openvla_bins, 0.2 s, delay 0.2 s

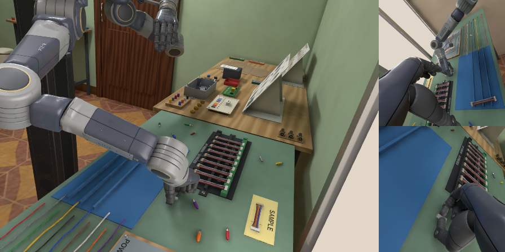R -41 197 716, -11 88 45, 35 -39 85, 0, tips 17 37 106, 19 55 108, 7 45 63, -10 42 56, -22 42 51. L -103 -266 910, -11 98 19, -8 -20 98, 96, tips 15 12 123, 21 -106 124, 4 -106 125, -13 -107 122, -28 -104 102. Base. Camera 490, 12 -89 -44

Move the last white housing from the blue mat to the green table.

128 127 128 128 128 128 20 128 125 127 127 132 128 128 127 130 128 127 130 128 127 130 128 128 128 128 128 128 255 128 128 128 128 128 128 128 128 128 128 128 128 128 128 128 128 128 128
